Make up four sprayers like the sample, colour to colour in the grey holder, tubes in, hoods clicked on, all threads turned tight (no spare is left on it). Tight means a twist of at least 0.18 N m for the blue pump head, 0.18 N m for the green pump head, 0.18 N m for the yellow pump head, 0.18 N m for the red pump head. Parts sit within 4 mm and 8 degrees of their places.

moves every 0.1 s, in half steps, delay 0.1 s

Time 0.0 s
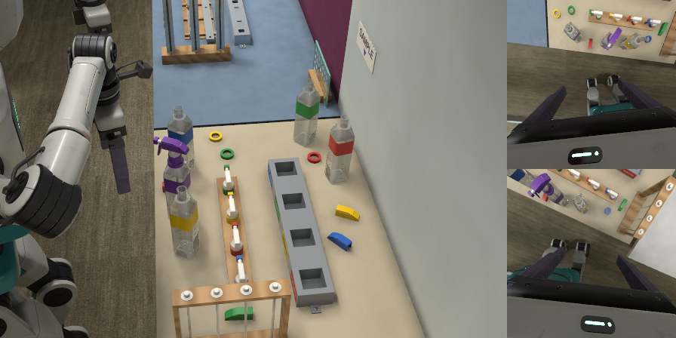C544 R438707470500600500539500408128e433654396 L420701547500600500539500408128e369648600

hold
B500500495
B500500483
B500500468
B500500453
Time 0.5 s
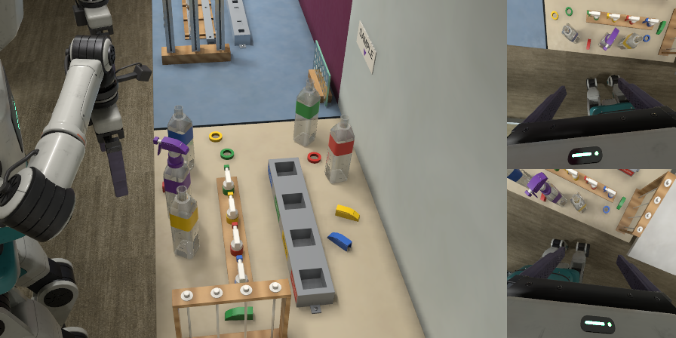C544 R438707467500600500536500407128e431654395 L422701544500600500536500407128e371648600

R499500497 L501500498 B500500442
R499500497 L501500498 B500500436
B500500433
B500500434
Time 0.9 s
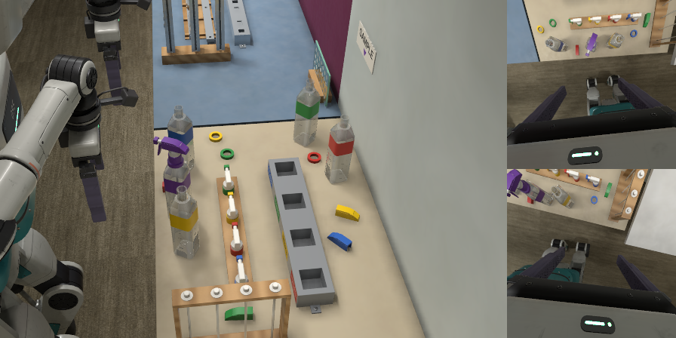C544 R432707451500600500518500402128e414654382 L431701530500600500518500402128e390648594

B500500440
B500500451
B500500464
B500500479
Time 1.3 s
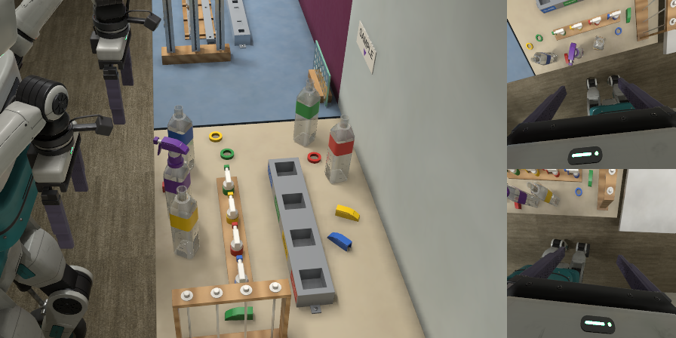C544 R424707436500600500501500400128e393654371 L437701514500600500501500400128e408647584

B502500494
R501500503 L499500502 B510500504
B523500510
B537500514
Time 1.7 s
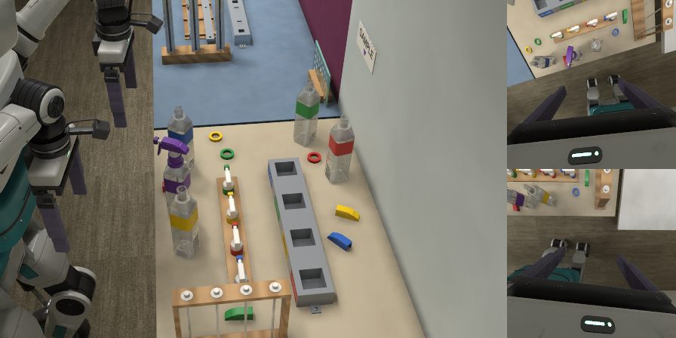C544 R426707436501600500499500400128e391654370 L439701513500600500499500400128e413647582

B548501517
B555501520
R502500501 B559501522
R502500501 B560501522
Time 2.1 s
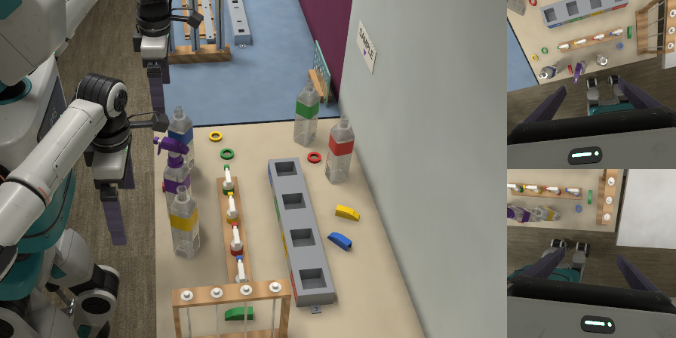C544 R451707441500600500505500400128e417654373 L460701519500600500505500400128e428647586

B557501521
B551501520
B542501517
B531501512
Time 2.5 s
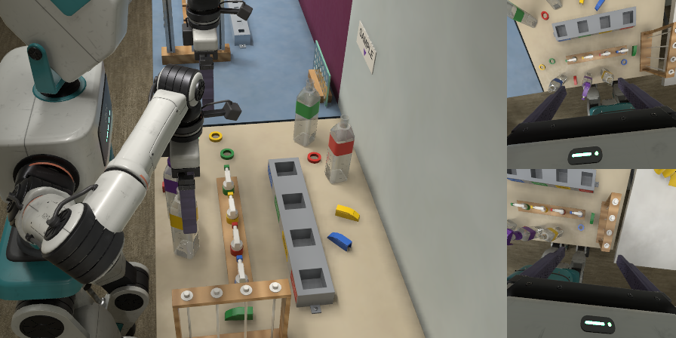C544 R479707448500600500512500401128e450654378 L483701527500600500512500401128e447648591

B519500507
hold
hold
hold
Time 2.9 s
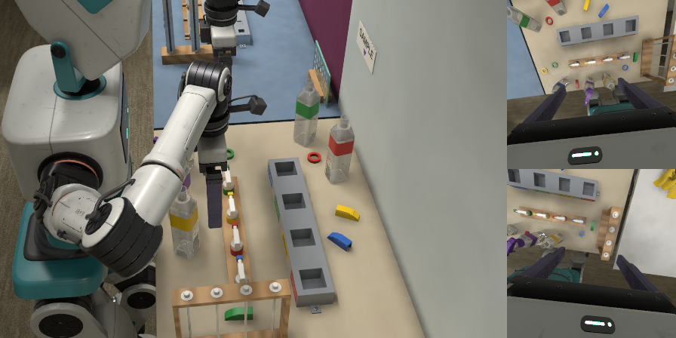C544 R487707450500600500513500401128e462654381 L489701529500600500513500401128e454648594

hold
hold
hold
hold
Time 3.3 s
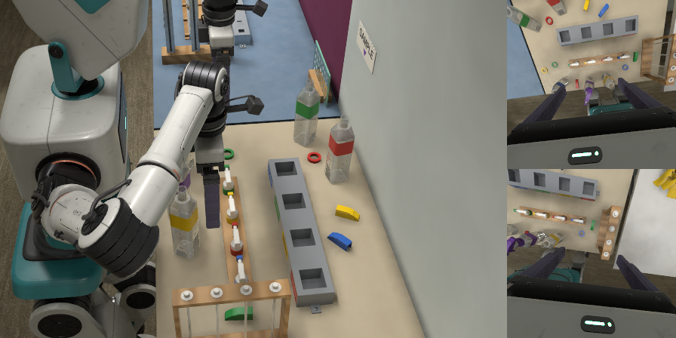C544 R486707450500600500513500401128e462654381 L488701529500600500513500401128e453648594

R500502500 L500502500
R500514500e500514500 L500514500e500514500
R500530500e500530500 L500530500e500530500
R500542500e500540500 L500542500e500540500
R500548500e501544498 L500548500e502544501
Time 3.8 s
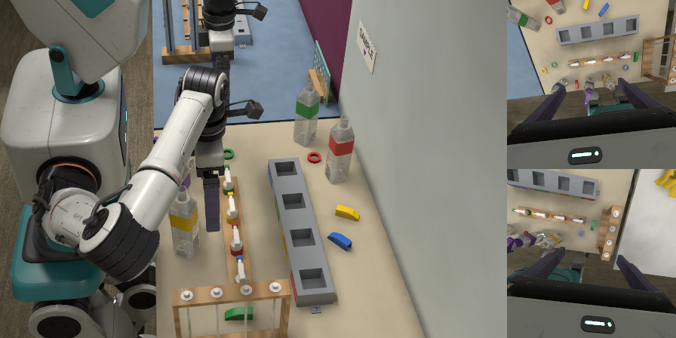C544 R486711450500600500513500401128e462657380 L488704529500600500513500401128e453651594

R500548500e501544498 L500548500e502544501
R500538500e500540500 L500538500e500540500
R500522500e498530503 L500522500e497532498
hold
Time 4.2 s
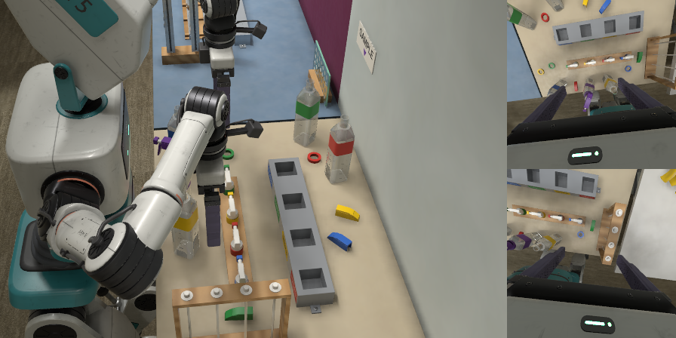C544 R486721450500600500513500401128e462667380 L489715529500600500513500401128e454660594

hold
hold
hold
hold
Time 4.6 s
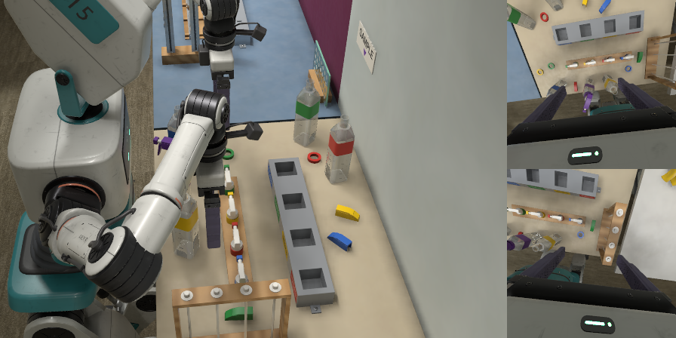C544 R486721450500600500513500401128e462668381 L488715529500600500513500401128e453662594

hold
R500502504502502501500
R497504512506506506500
R495504523510510511500
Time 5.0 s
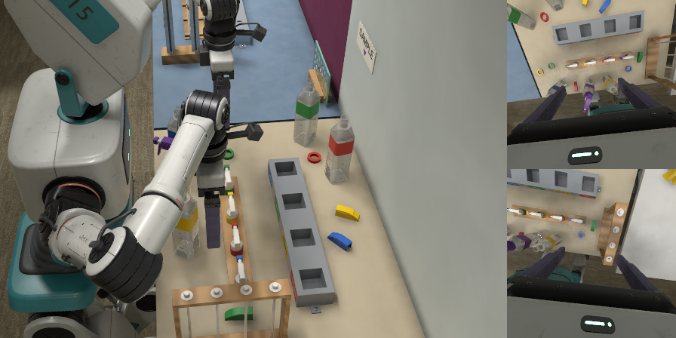C544 R486722451499600501512501401128e462668381 L488715529500600500513500401128e453662594

R494504532512512515500
R493504541515516517500
R494504551519522522500
R493502560522528528500e528520508
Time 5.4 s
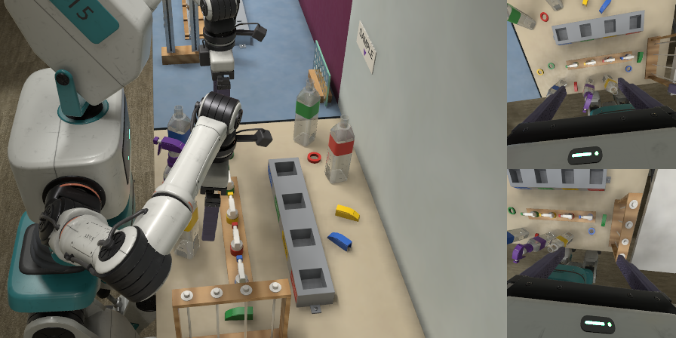C544 R485723460486598515497514401128e466670382 L488715529500600500513500401128e453662594

R495498568524532534500e532524509
R500492575525538539500e531524510
R505486581526544545500e533530511
R515480585527548550500e536536511
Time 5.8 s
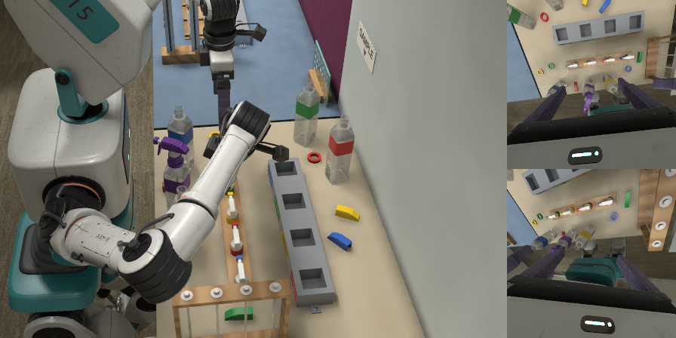C544 R484722475468588535468525409128e471674384 L488715529500600500513500401128e453662594

R529474589526552557500e537542512
R545470590525556565500
R563468587523560572500
R585470582522564578500
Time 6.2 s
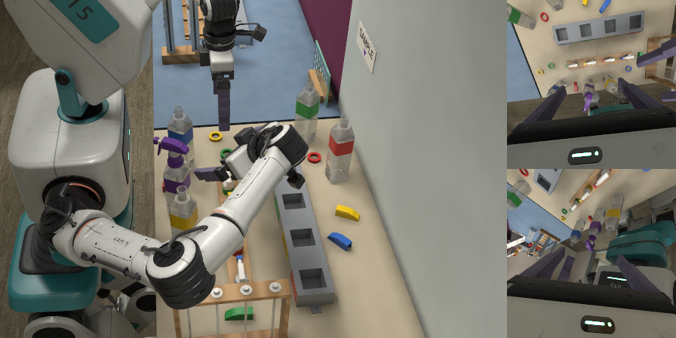C544 R492716494454560566425514435128e480682388 L489715529500600500513500401128e453662594

R608478573522566585500e534566514
R634492558520566593500e530576512
R648494553521566591500e527566517
R631454573526558568500e526526533
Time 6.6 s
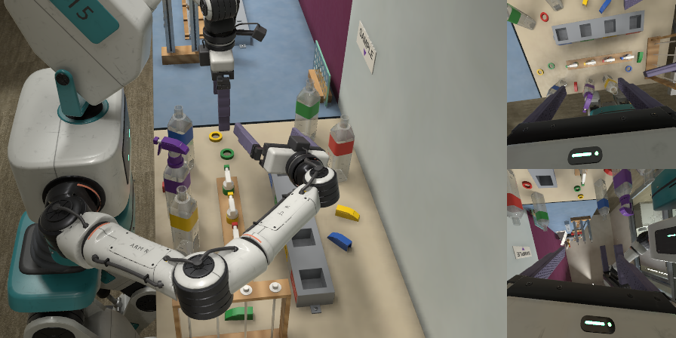C544 R518712509467520592411461477128e487695392 L489715529500600500513500401128e453662594

R606412595526550545500e525490547
R594402602521548537500e522472554
R593416592518548540500e519466557
R591438581513548544500e516466560
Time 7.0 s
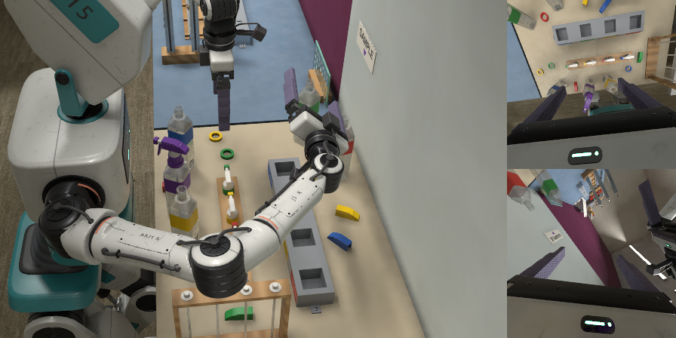C544 R542695530501497600427432498128e493696402 L488715529500600500513500401128e453662594

R585458568509546546500e511468557 L500500500
R590468540509546546500e506466551
R599470508509548546500e500468538
R592478489506546546500
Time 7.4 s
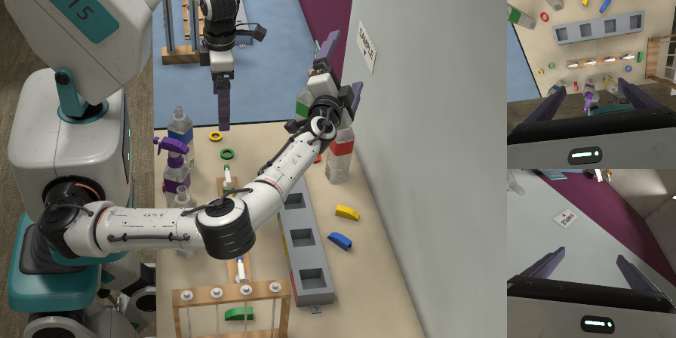C544 R562686541536496593458410513128e496688415 L488715529500600500513500401128e453662594

R576492484502542549500e494466532
R559506485501538550500
R539518487500534549500
R522524488498530548500
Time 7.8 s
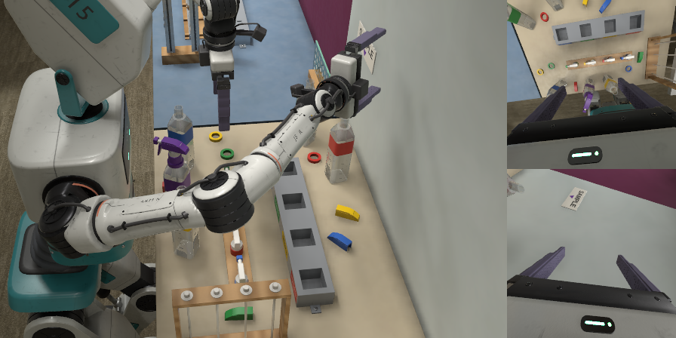C544 R578687538563517576505402517128e494679424 L488715529500600500513500401128e453662594

R509540489497526553500e490474534
R502580485501528567500e496488536
R494618480505532579500e505506534
R477626481504532580500e507512533
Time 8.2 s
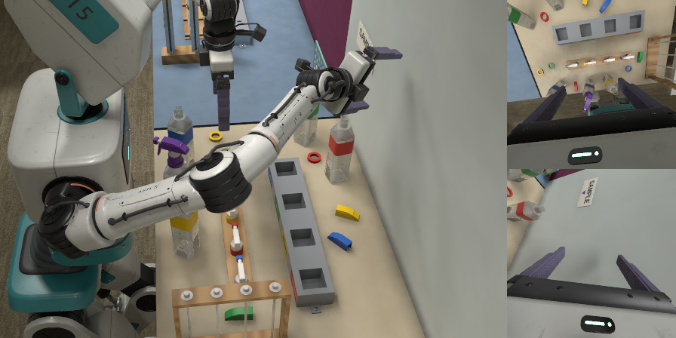C544 R579700535563544564549413512128e493676430 L488715529500600500513500401128e453662594

R456614487501528577500e506514532
R442598491502524572500e505512529
R435582494501522567500e505514527
R453550480501526555500e504508517
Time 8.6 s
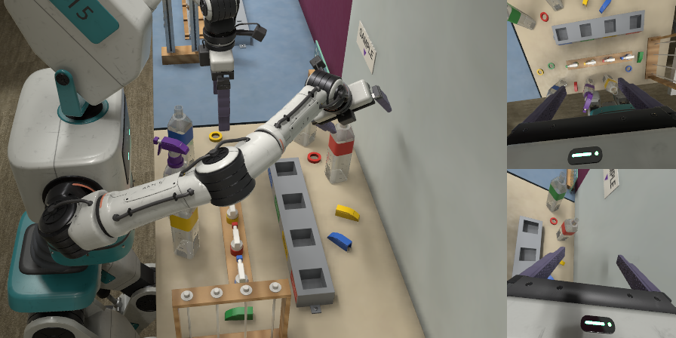C544 R569724532540574554589455495128e495679436 L488715529500600500513500401128e453662594

R488514455501536543500
R509492442500540533500
R509488444500536526500
R507490452501532522500
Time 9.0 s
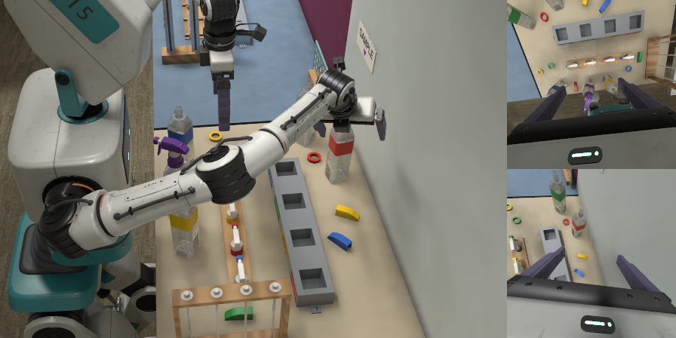C544 R566727523529584546594485470128e495679438 L488715529500600500513500401128e453662594

R505490458502526520500
R502492466501522517500
R501496477500516512500
R500496486500510507500
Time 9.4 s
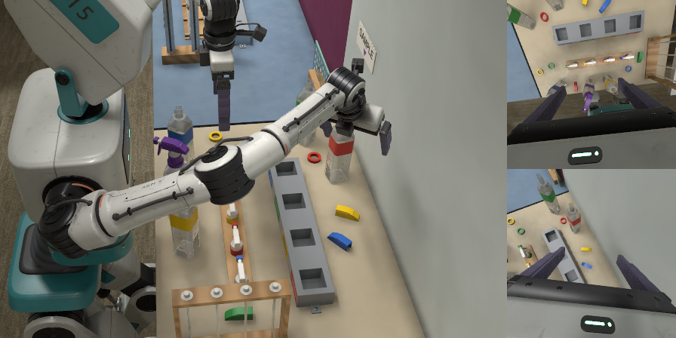C544 R567725514525587542587499451128e494678437 L488715529500600500513500401128e453662594

R501498491500506504500
hold
hold
hold
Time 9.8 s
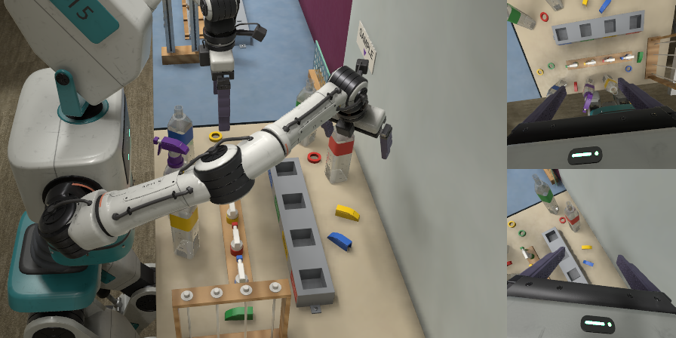C544 R567725513524588541586500448128e494678437 L488715529500600500513500401128e453662594

R500500500
R499506497498496499460 L503506507500500500460
R500530486490484501460 L513524525500496496460
R500558474482468503460 L523544545501494491460
R501584465473452502460 L536564567502492489500
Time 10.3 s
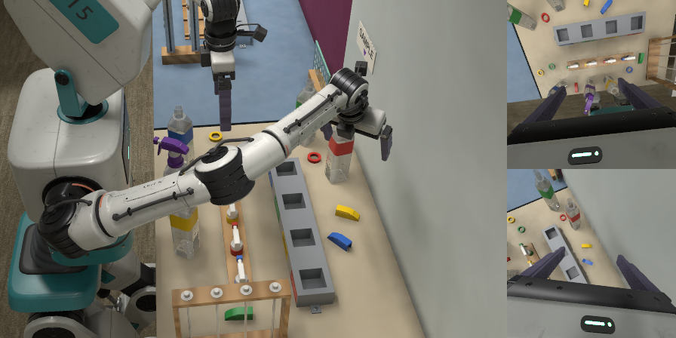C544 R567728511522589539588499453124e495679437 L490718531501600500515500401128e453663596

R500602460467442500460 L544576580503490488460
R500612462463436495460 L549582583502488485469e477546554
R502614471461432490460 L552584582502488485500e477544547
R502614485463430484478 L554584579504490486500
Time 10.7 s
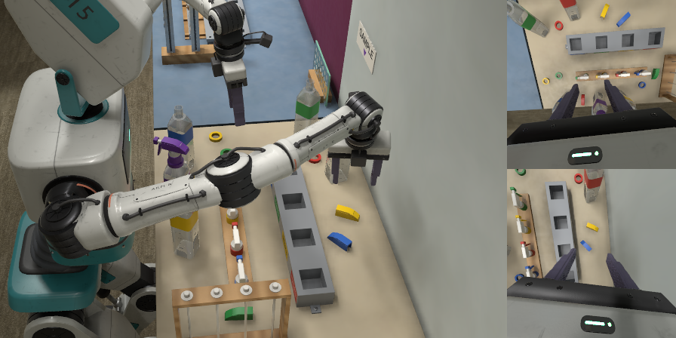C544 R567749503509597524600492495064e498691447 L499734548510599502522500402060e449673608

R503612502466432479500e501532524 L561584576505490484500
R502608523470434476500 L566584572505488484500
R500604533476440475500 L568584569505488484500
R501602536482450479500 L572584566505488484500
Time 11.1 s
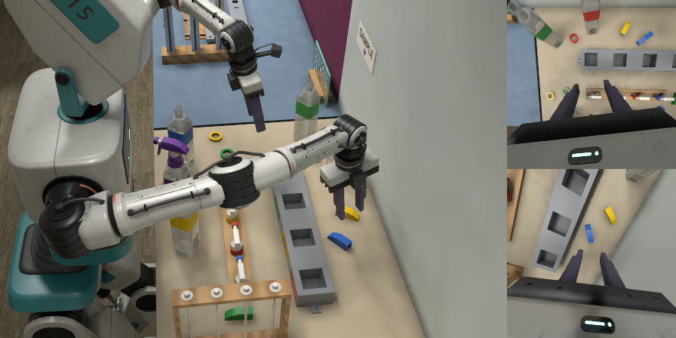C544 R567774503516599504586484549042e498700454 L512753565521598506530500405060e446684615

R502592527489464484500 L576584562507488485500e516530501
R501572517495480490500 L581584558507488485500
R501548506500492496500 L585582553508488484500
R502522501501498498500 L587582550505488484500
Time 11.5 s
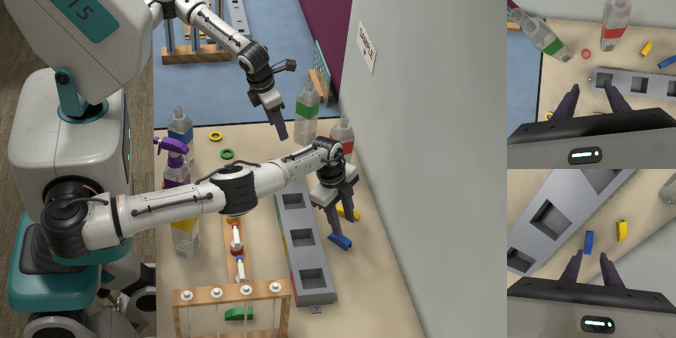C544 R567794509528596500566481573042e498710458 L528772579529595513539500408060e451692615

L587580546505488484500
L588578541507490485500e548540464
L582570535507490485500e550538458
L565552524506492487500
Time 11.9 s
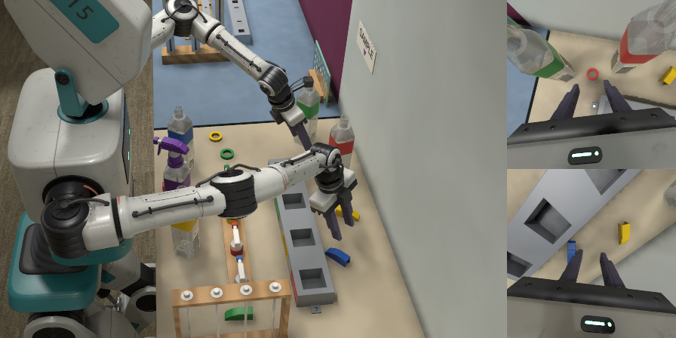C544 R567797509528596501565480573042e498711457 L547791590537591520547500411060e460702609

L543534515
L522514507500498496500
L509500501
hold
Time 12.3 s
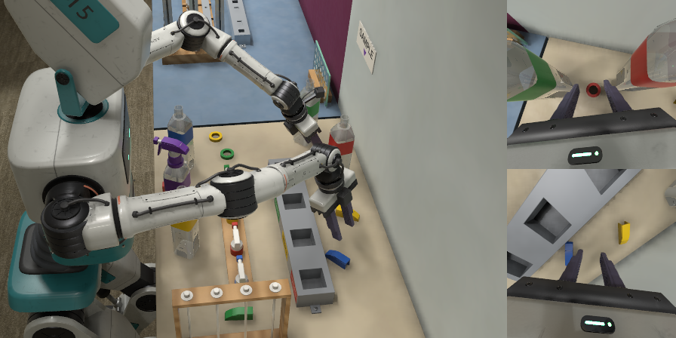C544 R567797509528596501565480573042e498711457 L557799594541588524550500413060e466708604

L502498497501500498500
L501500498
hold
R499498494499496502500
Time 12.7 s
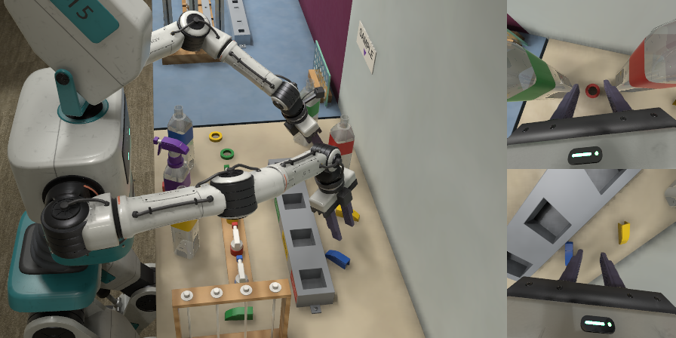C544 R567797509528596501565480573042e498711457 L557799594542588524550500413060e466707604

R493496477494488506500
R489492458488480511500
R486494444481472514500e506486480
R485500441480470513500e505488482 Le502496497
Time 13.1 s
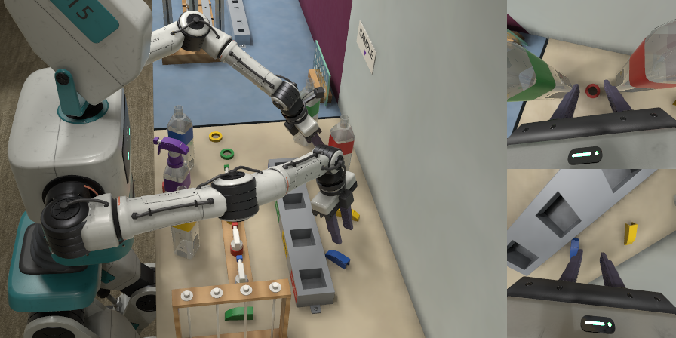C544 R566796504524597498559486580042e498710454 L557799594542588524550500413060e466707604

R490510456486478510500e502502485
R494518475492488505500e502506494
R498510489496496502500
hold
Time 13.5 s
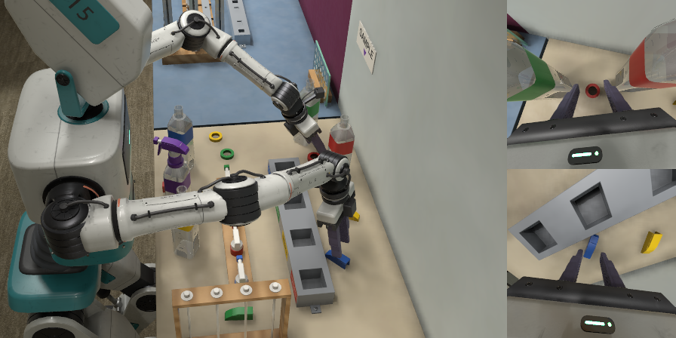C544 R564798495518598492545499589042e499709451 L557799594542588524550500413060e466707604

R500502500500500500500
hold
hold
R498522499
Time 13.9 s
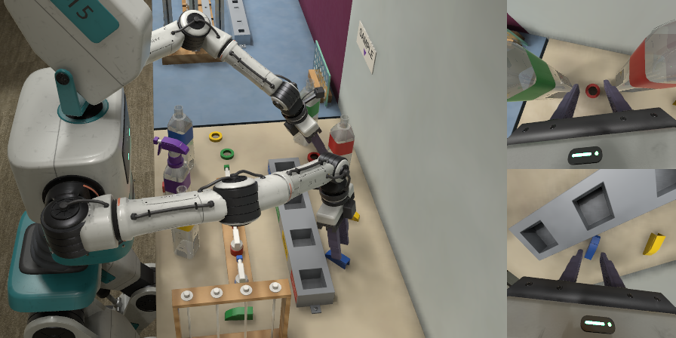C544 R564798494518598491545500589042e499710452 L557799594542588524550500413060e466707604

R498544499
R500548500
R502536501
R499520502
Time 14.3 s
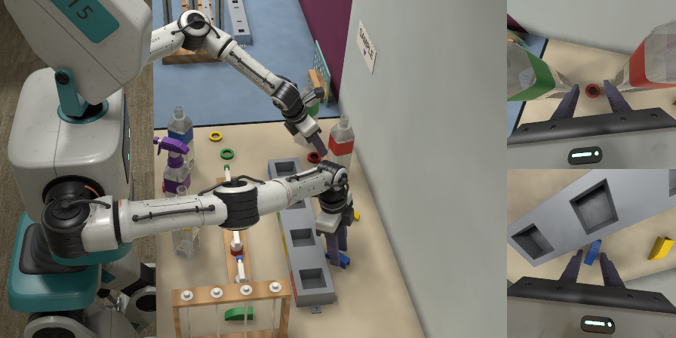C544 R564806494518598491545500589042e499715453 L557799594542588524550500413060e466707604

hold
hold
R501498498500500500468
hold
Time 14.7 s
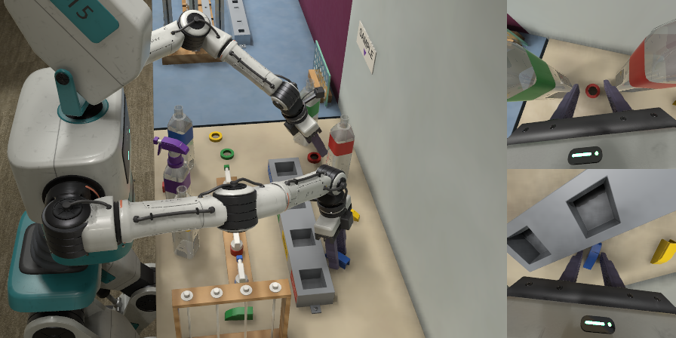C544 R564808494518598491545500589042e498717454 L557799594542588524550500413060e466707604

hold
hold
hold
hold
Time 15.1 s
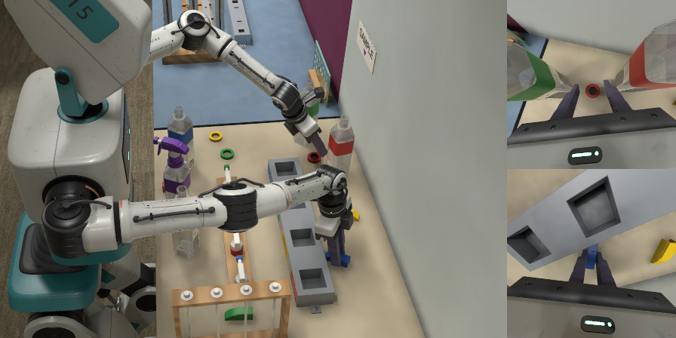C544 R564808494518598491545500589020e498716453 L557799594542588524550500413060e466707604

hold
hold
R501484498500504500500
R500466496501512503500
R502458485503532507500
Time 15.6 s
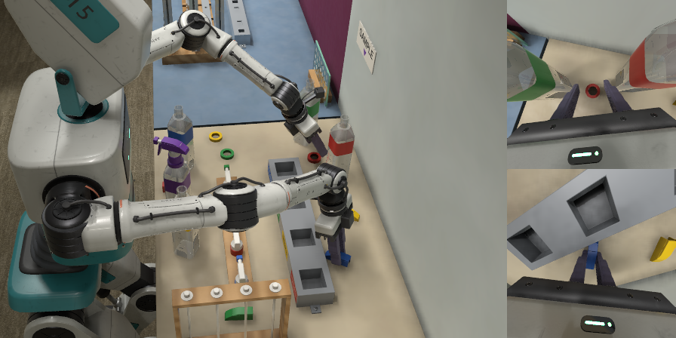C544 R564806494518598491547500588020e499716453 L557799594542588524550500413060e466707604

R503460476506550509500
R502462471510560511500
R504458467510564511500
R506456468511564509500
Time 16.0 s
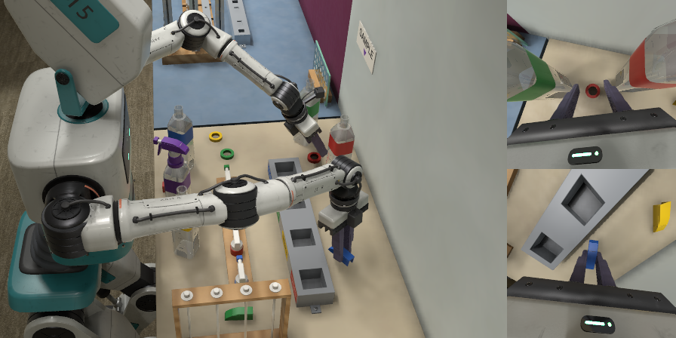C544 R564796489507599492577500563020e499714453 L557799594542588524550500413060e466707604

R506458471512564507500
R506458471514566504500
R508456472515566502500e509462449 Le500500500
R508456472515564502500e507458448
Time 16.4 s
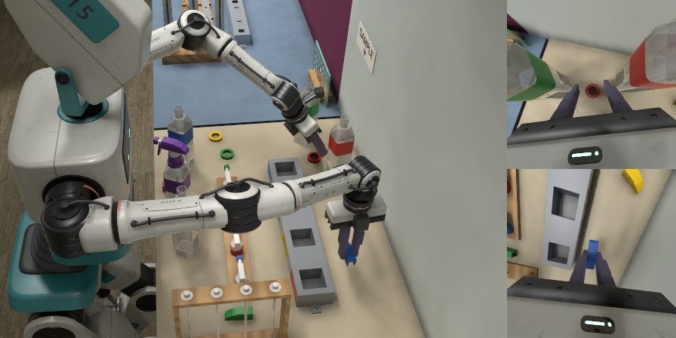C544 R566787482501600501598499518020e500710448 L557799594542588524550500413060e466707604

R508456472513564501500
R511456471514564500500
R514456471515564495500
R511458471513566494500
